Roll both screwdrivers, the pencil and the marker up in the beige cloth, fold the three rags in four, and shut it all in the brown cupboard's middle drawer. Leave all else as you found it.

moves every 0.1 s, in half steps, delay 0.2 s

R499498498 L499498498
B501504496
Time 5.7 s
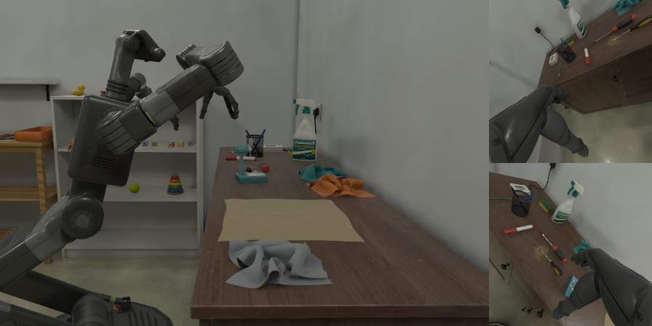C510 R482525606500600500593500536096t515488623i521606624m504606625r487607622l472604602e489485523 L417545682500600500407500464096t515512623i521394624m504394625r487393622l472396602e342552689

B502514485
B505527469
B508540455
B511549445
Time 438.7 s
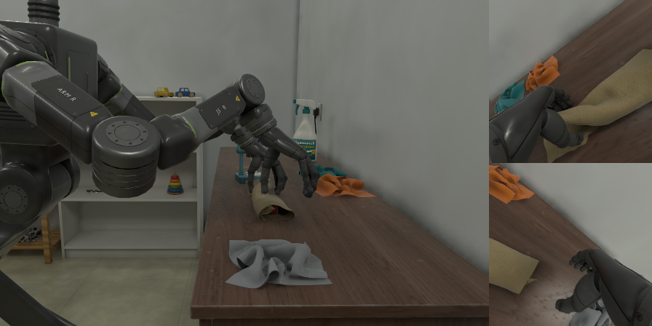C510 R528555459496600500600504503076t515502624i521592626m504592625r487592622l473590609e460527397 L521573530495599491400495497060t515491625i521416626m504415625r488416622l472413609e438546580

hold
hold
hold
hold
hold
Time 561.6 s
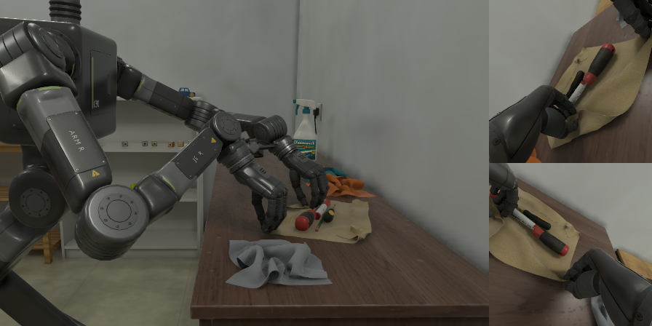C510 R519573453502600505595500468000t515537625i520552626m504549626r487547622l473549609e453553397 L548575500518598503427511568007t514465625i521443626m504443626r487443622l473441609e471525574

Li500506500m500505500r500506500l500505500
Lt501492499i500507498m500506499r500506500l500505500
Li500507498m500506499l500505500
Lt501490497i499506498m500503498l500504500
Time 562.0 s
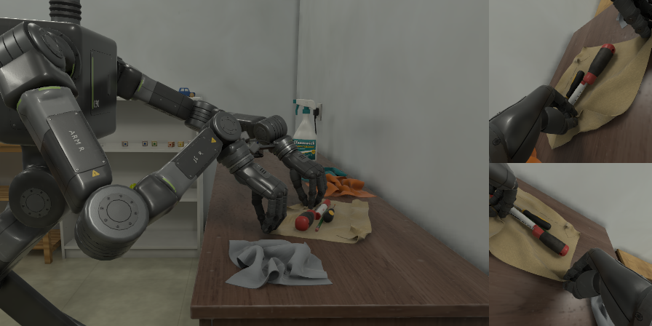C510 R519573453502600505595500468000t515537625i520552626m504549626r487547622l473549609e453553397 L548575500518598503427511568000t514462626i521447627m504448626r487450622l472446609e471525574

Lt502482494i499509497m501505497l500503500
Lt503474490i498513495m501507496
hold
hold
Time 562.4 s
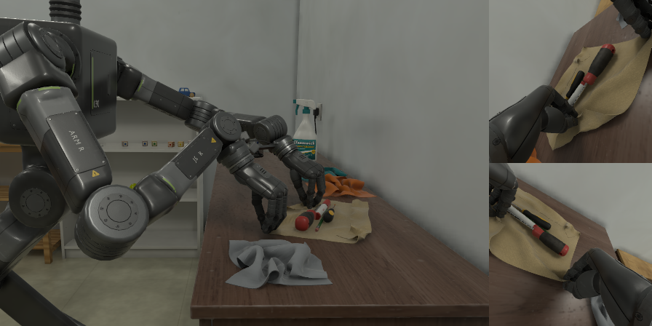C510 R519573453502600505595500468000t515537625i520552626m504549626r487547622l473549609e453553397 L548575500518598503427511568000t514460625i521450626m504449626r487453622l472451609e471525574

hold
hold
hold
hold
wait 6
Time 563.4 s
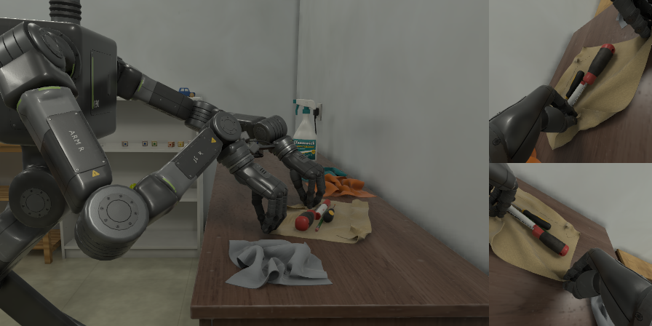C510 R519573453502600505595500468000t515537625i520552626m504549626r487547622l473549609e453553397 L548575500518598503427511568000t514460625i520450626m504449626r487453622l472451609e471525574

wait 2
L498500501
L499498502
L499494504
L502488506
L504484505
L504480505m501508496e504484505
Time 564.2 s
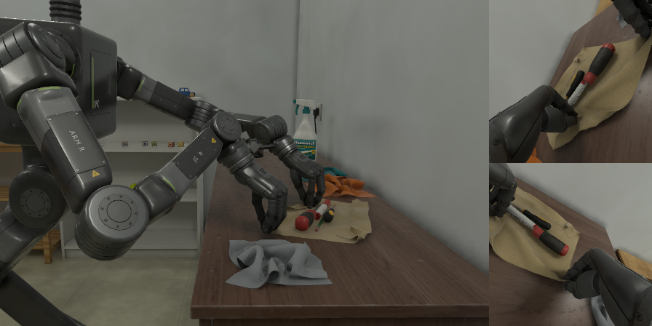C510 R519573453502600505595500468000t515537625i520552626m504549626r487547622l473549609e453553397 L548574501518598503427511568000t514459625i520450626m504449626r487453622l472451609e471525574

L502482506
L502484506
L501488504
hold
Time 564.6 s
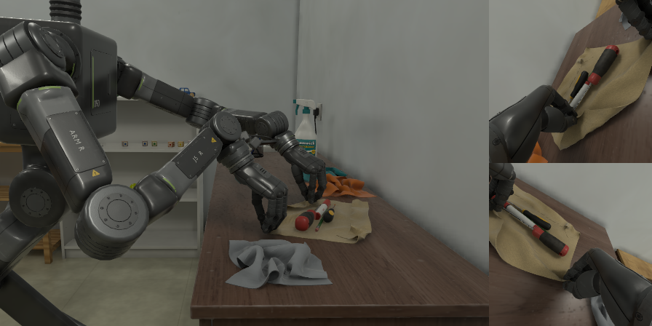C510 R519573453502600505595500468000t515537625i520552626m504549626r487547622l473549609e453553397 L549571501518598503427511568000t514459625i520450626m504449626r487453622l472451609e471522575

L500494500
hold
hold
hold
hold
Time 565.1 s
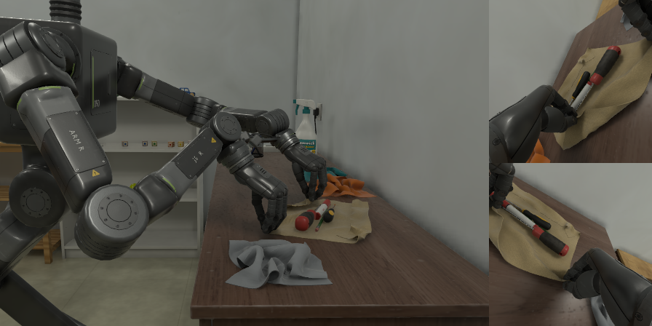C510 R519573453502600505595500468000t515537625i520552626m504549626r487547622l473549609e453553397 L549570502518598503427511568000t514459625i520450626m504449626r487453622l472451609e471522575

hold
hold
L498498499
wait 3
R500496500 L499496502
R500494500500502500500 L499494504499496502500
R502490501 L499490511499492502500
R504486501 L498486515499490504500
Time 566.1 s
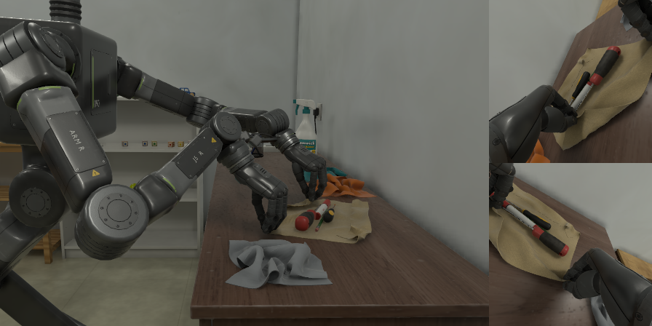C510 R519573453502600505595500467000t515537625i520552626m504549626r487547622l473549609e453553397 L549570502517598502427511567000t514459625i520450626m504449626r487453622l472451609e471522576

R506482500 L499482519500486506500
R508482498 L500480521498484507500
R508480498 L500478523498484507500
R510480499 L502478522498484509500
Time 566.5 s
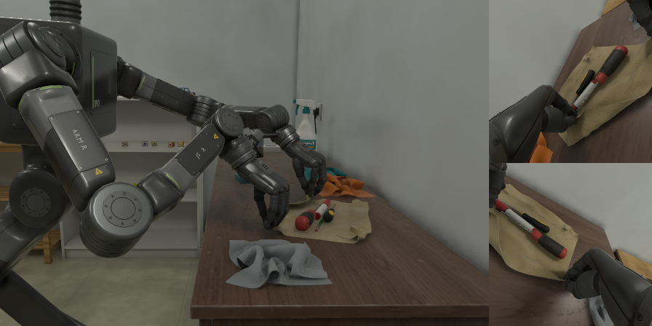C510 R520570453502600505594500467000t515537625i520552626m504549626r487547622l473549609e455552398 L549567505513599503421509560000t514459625i520450626m504449626r487453622l472451609e471521577

R512480499 L504480520498482509500
R514482498 L507484519498482509500
R517482495e521486500 L511486518498482507500
R520482496e521484500 L517486516496480507500
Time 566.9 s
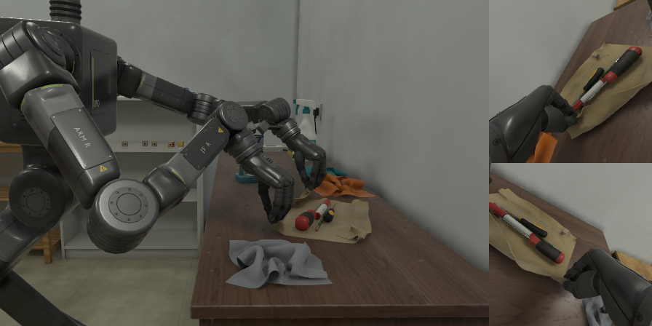C510 R523566453502600505594500467000t515537625i520552626m504549626r487547622l473549609e458551399 L550564510507600502413505550000t514459625i520450626m504449626r487453622l472451609e471519578

R521482494 L518488513496480507500
R523482493500500500500 L518488512496480507500
R521486494 L517492510497484505500
R523488493 L521496507499486504500
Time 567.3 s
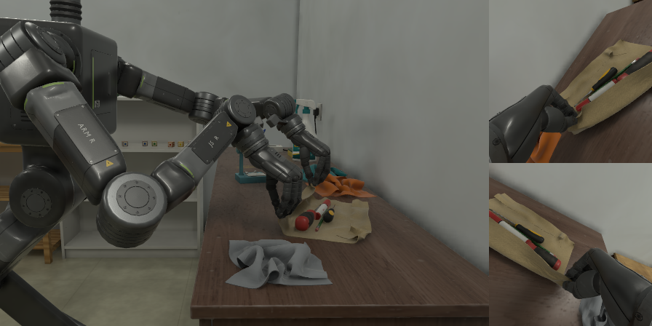C510 R527564452502600505594500467000t515537625i520552626m504549626r487547622l473549609e461548399 L554562512502600500408502539000t514459625i520450626m504449626r487453622l472451609e473518576

R523494493 L523500502499492502500
R523496493 L524502497
R521500492 L525504493
R521500492 L525504493
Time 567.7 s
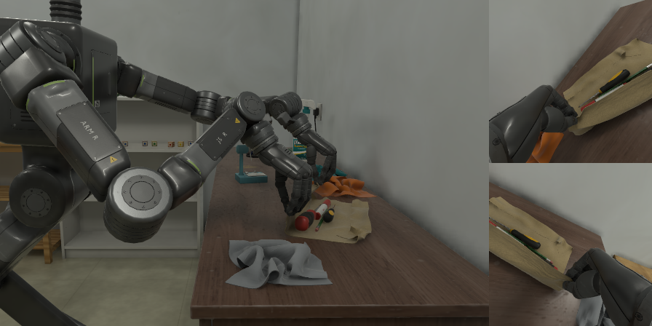C510 R532563451502600505594500467000t515537625i520552626m504549626r487547622l473549609e463547399 L558562512500600499406500533000t514459625i520450626m504449626r487453622l472451609e475517572

R521502492 L525506493
R521502492 L525506493
R519504493 L523510493
R517506493 L523512493
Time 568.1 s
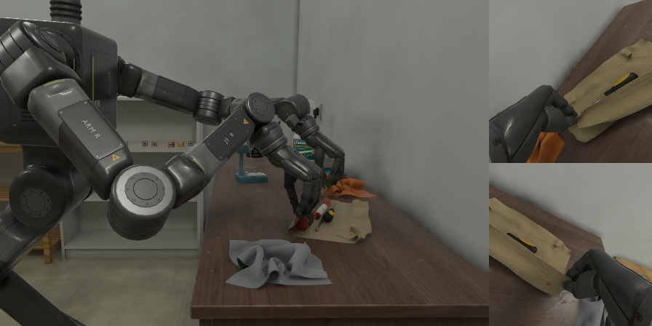C510 R536563449502600505594500467000t515537625i520552626m504549626r487547622l473549609e464546400 L563564511500600499406500534000t514459625i520450626m504449626r487453622l472451609e477517567

R517508493 L521514494
R517510493 L519514493
R515508494 L517514493
R511506495 L515512494
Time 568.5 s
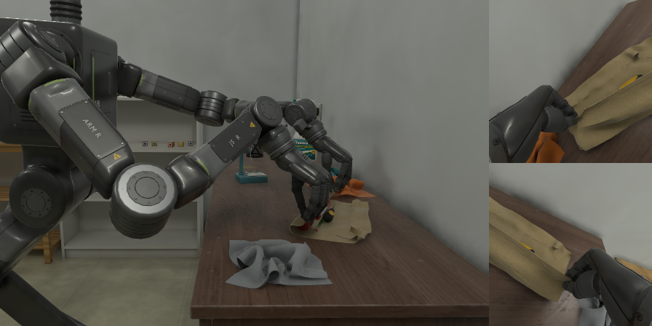C510 R541566448501600505594500467000t515537625i520552626m504549626r487547622l473549609e465545400 L568567509500600499406500534000t514459625i520450626m504449626r487453622l472451609e479517562

R507504496 L512508497
R503502497 L508504498
hold
hold
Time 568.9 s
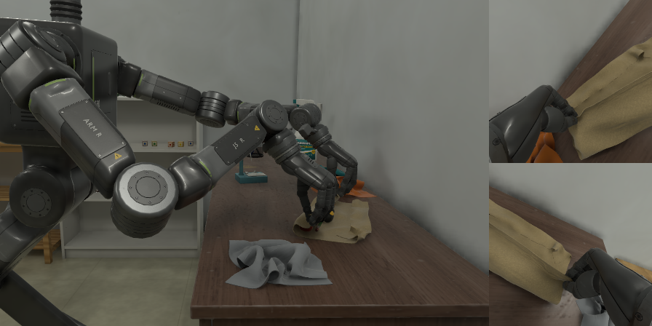C510 R542567447502600505594500467000t515537625i520552626m504549626r487547622l473549609e465545400 L570569508500600499406500534000t514459625i520450626m504449626r487453622l472451609e480517558

hold
R500500500 L498500501
R499502498 L498502501
R500504500 L498504501502498499500
R500506500 L498506501
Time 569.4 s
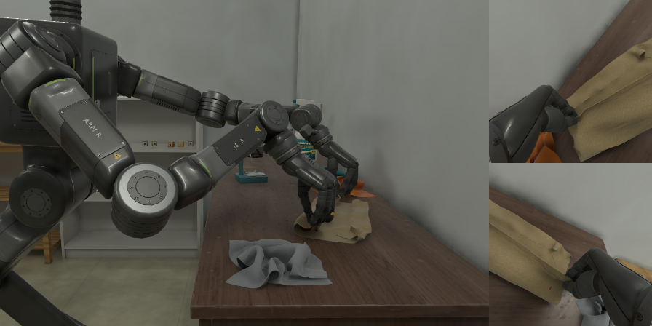C510 R543567447502600505594500467000t515537625i520552626m504549626r487547622l473549609e465545400 L571570508500600499406500533000t514459625i520450626m504449626r487453622l472451609e480518558

R502510499 L498508499
R501512498 L498508499
R502512499 L499508498
R502510499 L499508498
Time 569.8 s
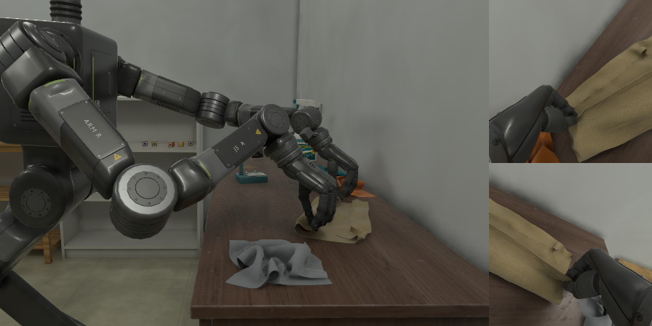C510 R543569447502600505594500467000t515537625i520552626m504549626r487547622l473549609e464546400 L571572508500600500405500533000t514459625i520450626m504449626r487453622l472451609e480518557

R502508499
L498502501
hold
R498500501
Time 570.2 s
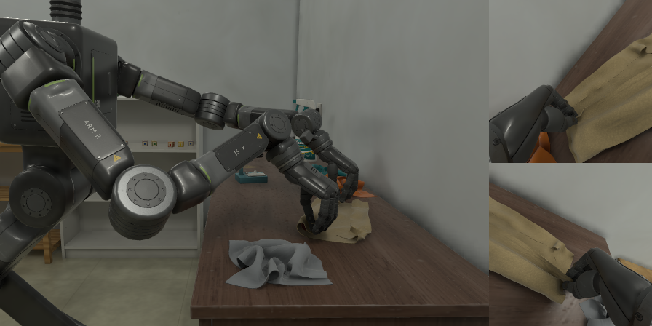C510 R544571447502600505594500467000t515537625i520552626m504549626r487547622l473549609e464546401 L571573508500600500406500533000t514459625i520450626m504449626r487453622l472451609e480519556

hold
hold
hold
hold
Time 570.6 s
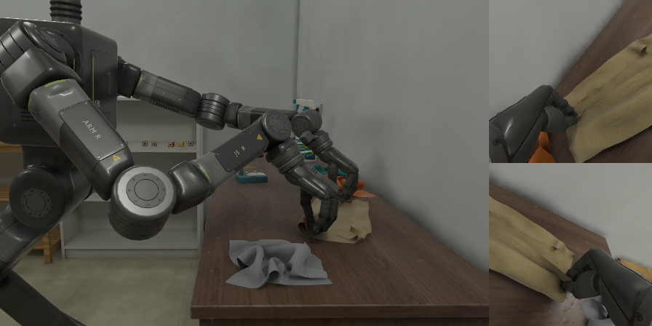C510 R544571447502600505594500467000t515537625i520552626m504549626r487547622l473549609e464546401 L571573508500600500406500533000t514459625i520450626m504449626r487453622l472451609e480519556

hold
R498496499
hold
hold
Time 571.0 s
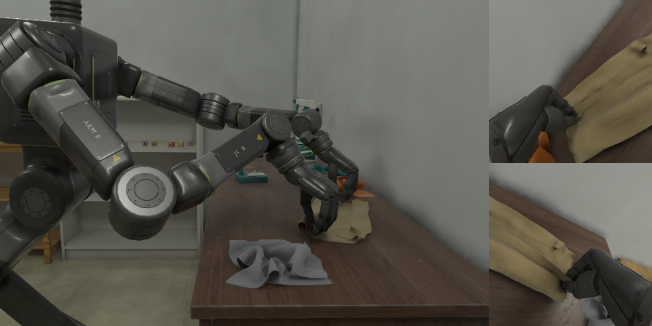C510 R544571447502600505594500467000t515537625i520552626m504549626r487547622l473549609e464546401 L571573508500600500406500533000t514459625i520450626m504449626r487453622l472451609e480519556

R498498499
hold
hold
Rt502521492i500487495m500495497r500502500l499501500 Lt503480492i500511496m500506497r500498500l500498500
Rt501508496i501498498m500504498r500508500l500506500 Lt502493496i501498500m500497498r500492500l499493501
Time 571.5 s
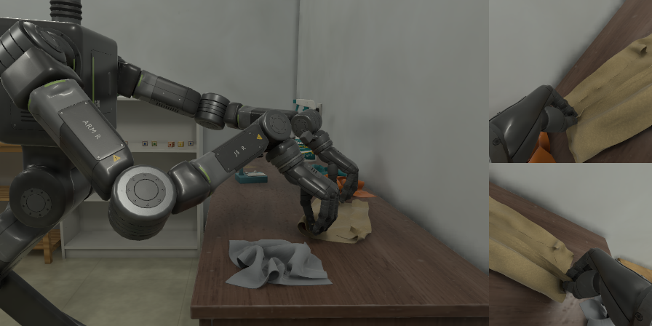C510 R544571447502600505594500467000t515537625i520552626m504549626r487547622l473549609e464546400 L571573508500600500406500533000t514459625i520450626m504449626r487453622l472451609e480519556

Rt500494499i501512501m500515501r499518500l499516501 Lt501509499i501488501m500489499r500483500l499483501
Rt499489499i499515500m500517499r500519500l499519500 Lt500514499i500487500m500486499r500482500l500481500
Rt499486501i499518500m500515500r500513500l500510500 Lt500516500i500484498m500486500l501487499
Rt499492501i499508499m500507499l501506499 L498496501t500509500i500490498m500493500l501494499
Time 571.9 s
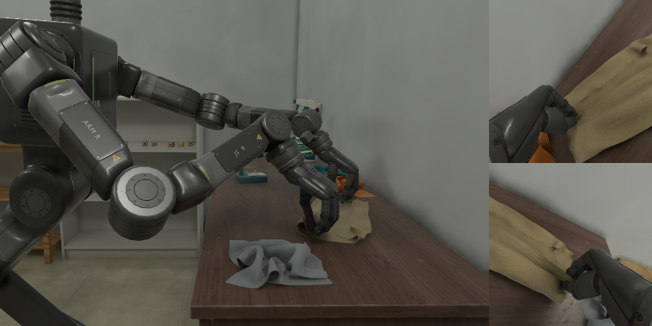C510 R544571447502600505594500467006t516536624i522557626m504558626r487559622l472559610e464546400 L571573508500600500405500533004t515462624i521444627m504442625r487441622l471440610e480519556

Ri500502499m500502500l501503499 Li500495499
Rm500499500 Li500500501
R500498500t500501500 L500496500
R502498499 L501496498
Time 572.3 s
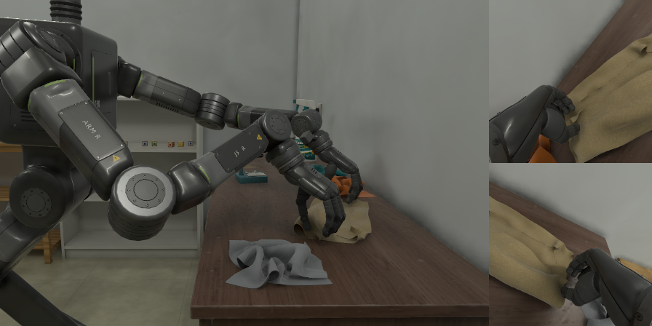C510 R544571447502600505594500467027t515525625i521568625m504568625r487567622l473569609e464546400 L571573508500600500405500533027t515474624i521432625m504432625r487433622l472430609e480519556

R504496499 L503496497
R504496501 L503496497
L504496499
R502498499
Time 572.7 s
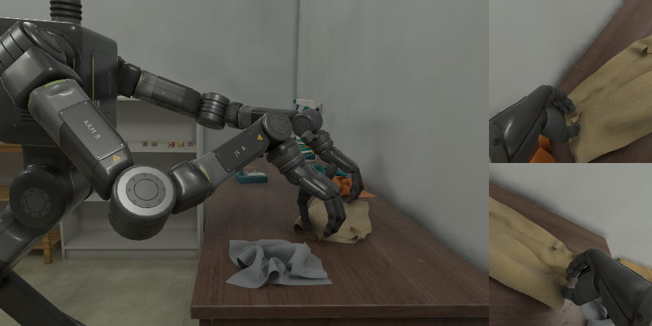C510 R545571446502600505594500467026t515526625i521568625m504567625r487567622l473570609e464546401 L572573508500600500405500533027t515474624i521433626m504432625r487433622l472430609e481519555

hold
hold
R498496501
hold
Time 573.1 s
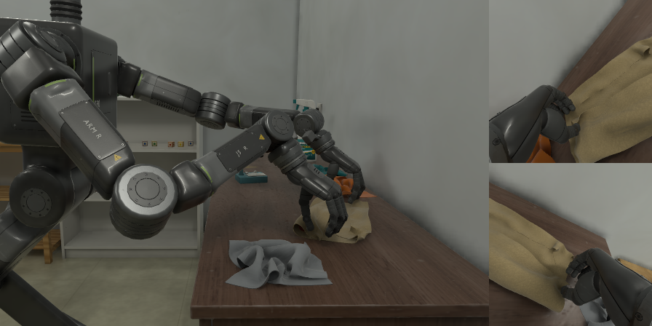C510 R545571446502600505594500467026t515526625i521568625m504567625r487567622l473570609e464546401 L572573508500600500405500533027t515474624i521433626m504432625r487433622l472430609e481518554

hold
R500494500498496501500 L500494500
R500490500498494501500 L500490500499500498500
R504482499500490500500 L502480499498500494500
R506474500500486500500 L502474501497500490500e499490517
R511466501499482498500 L503468503495500489500e498490523
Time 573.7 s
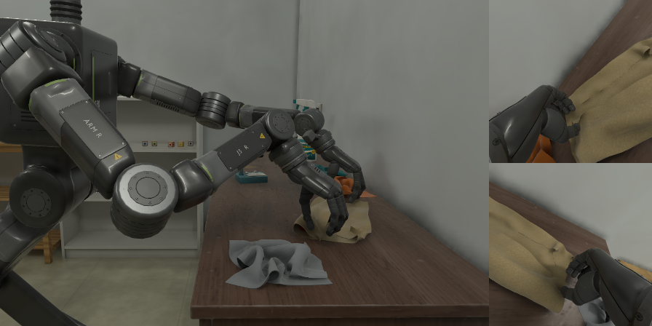C510 R545570446501600504595500470026t515526625i521568625m504567625r487567622l473570609e465545400 L573571508501600500406501533027t515474624i521433626m504432625r487433622l472430609e481518555

R513464502500476500500 L504466507494500487500
R518464503500472500500 L501472512494500487500
R522464504500470500500 L502472514496500485500
R520470505500472500500 L500476515496500485500
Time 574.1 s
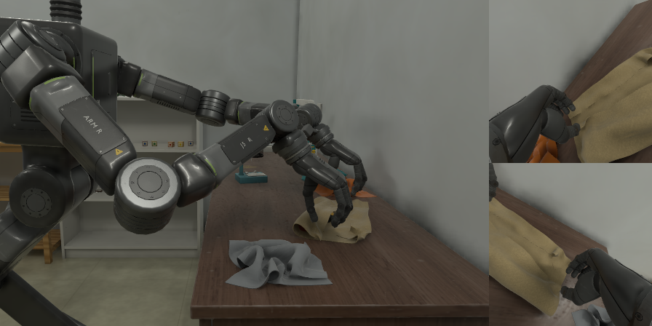C510 R548564447501600504599500485026t515526625i521568625m504567625r487567622l473570609e468541398 L574565508510599497406510533027t515474624i521433626m504432625r487433622l472430609e480517560

R518474503502476499500 L498478513494500487500
R511480503502482499500 L499484511495500491500
R507486502500488500500 L498490507498500494500
L499494502
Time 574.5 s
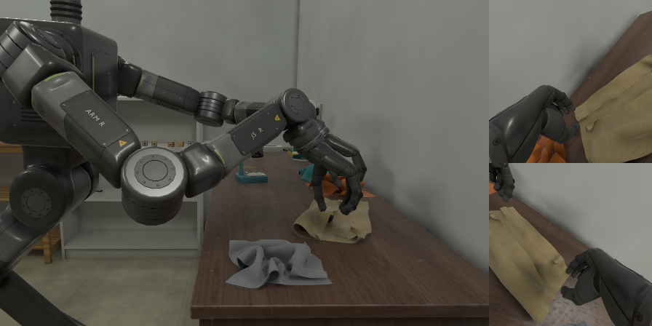C510 R552559447500600505600500501026t515526625i521568625m504567625r487567622l473570609e470538397 L575562511518598494407519532027t515474624i521433626m504432625r487433622l472430609e478518566

hold
hold
hold
R501498502500496500500t500504500i500496500m500496500r500496500l500496500 L500498500t500499500i500502499r500501500l500501500
